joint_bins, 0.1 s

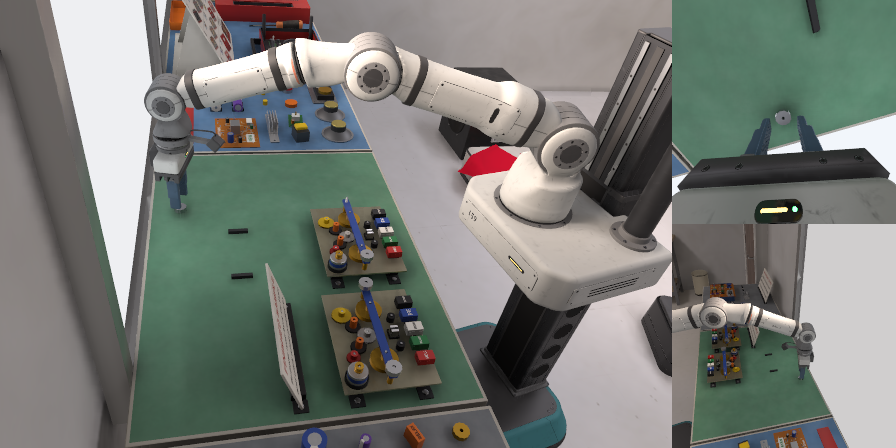R joints 21 69 41 0 70 4, 756 -268 41, -1 0 -100, 42 91 0, 37. Torso joints 531. Base. Camera 852 659 730, -35 -69 -63, -92 37 10

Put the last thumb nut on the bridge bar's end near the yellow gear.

128 129 129 128 127 128 87 128 128 128 128
